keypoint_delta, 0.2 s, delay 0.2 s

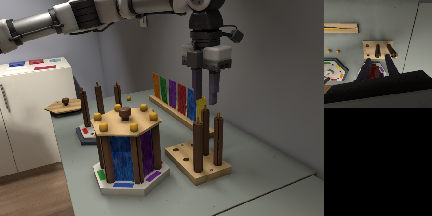R 92 212 621, -1 100 0, 62 1 -78, 38. Base. Camera 388, -2 35 93, 100 5 0

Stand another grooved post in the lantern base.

R500529502504500503496500498 B500500500
